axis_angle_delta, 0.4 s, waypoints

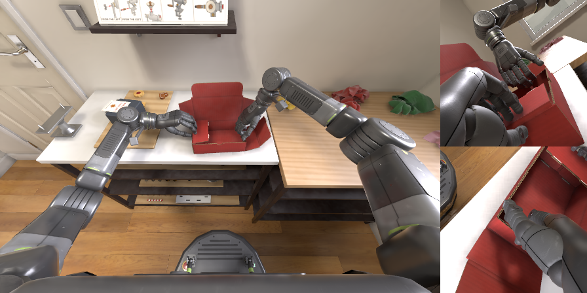R 530 -145 59, -4 -32 -95, -10 95 -31, 0, tips 64 95 79, 23 80 105, 5 85 112, -13 79 106, -31 68 91. L 515 114 75, 6 -65 -76, -7 75 -65, 14, tips 15 -32 124, 21 -62 125, 4 -60 124, -13 -63 122, -28 -64 109. Base. Camera 101 1 537, 60 0 -80, -1 -100 0

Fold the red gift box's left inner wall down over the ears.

right position: 0.0 -0.3 -0.9; rotation: -0.84 0.45 -0.31 2.1; thumb: 0.0 0.0 0.0; index: 0.0 0.1 0.1; middle: 0.0 0.1 0.0; ring: -0.3 0.3 0.3; little: 0.0 0.0 0.0
left position: 0.4 -0.6 -1.7; rotation: 0.99 0.10 0.00 10.3; gripper: 2.9; thumb: 0.0 0.7 0.0; index: -0.1 -0.6 0.0; middle: 0.0 -1.1 0.2; ring: 0.0 -0.6 0.0; little: 0.0 -0.6 0.0
base: 0.0 0.0 0.0
